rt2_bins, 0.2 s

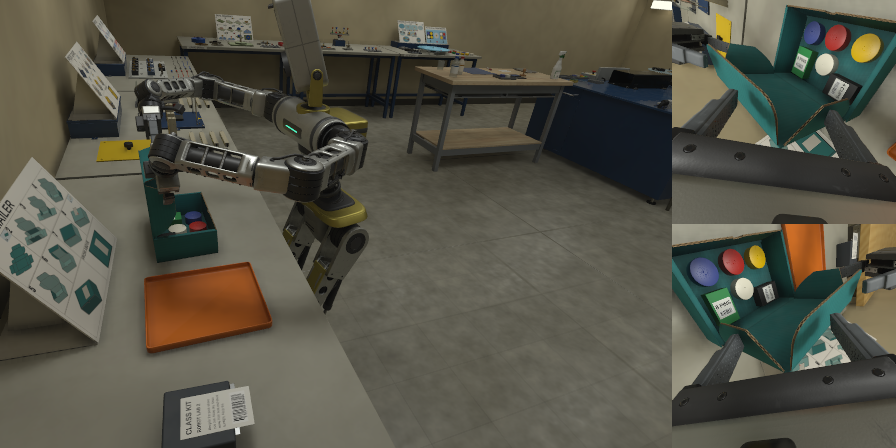R 482 -138 234, 13 75 -64, 11 63 76, 105. L 512 66 236, -8 -76 -65, 7 64 -76, 105. Base. Camera 708 1100 708, -51 -70 -50, -83 54 9

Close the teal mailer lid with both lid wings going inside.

0 129 128 128 127 128 127 12 129 128 128 127 128 129 12 128 128 128
